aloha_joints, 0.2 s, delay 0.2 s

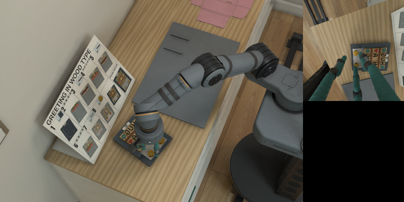R joints 11 -67 50 59 -24 84 96, 480 365 114, 0 1 -100, 90 44 0, 48. Torso joints 716. Base. Camera 142 884 1644, 24 -40 -88, -91 -41 -6
[0.200, -1.178, 0.874, 1.025, -0.420, 1.466, 1.672, 0.38, 0.716, 0.000, 0.000, 0.000]

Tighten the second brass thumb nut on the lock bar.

[0.133, -1.139, 0.773, 1.026, -0.475, 1.603, 1.647, 0.54, 0.716, 0.000, 0.000, 0.000]
